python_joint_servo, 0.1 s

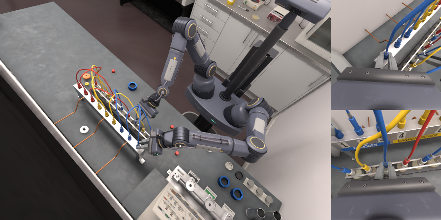R joints 7 33 4 113 -133 21 119, 577 -239 114, 71 -4 -70, -6 -100 0, 11. L joints 4 74 61 64 -77 43 5, 675 -111 173, 47 -54 -70, -75 -66 1, 12. Torso joints 522. Base. Camera 892 68 956, -49 -25 -84, -68 71 18
right.servo_j([0.118, 0.580, 0.070, 1.964, -2.322, 0.359, 2.071])
right.gripper.move(0.011)
left.servo_j([0.076, 1.283, 1.058, 1.110, -1.344, 0.749, 0.092])
left.gripper.move(0.012)
torso.move(0.522)
base.move(0.000, 0.000, 0.000)

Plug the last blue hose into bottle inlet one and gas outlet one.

right.servo_j([0.097, 0.604, 0.031, 1.947, -2.270, 0.323, 2.033])
right.gripper.move(0.000)
left.servo_j([0.064, 1.309, 1.043, 1.077, -1.329, 0.791, 0.071])
left.gripper.move(0.000)
torso.move(0.519)
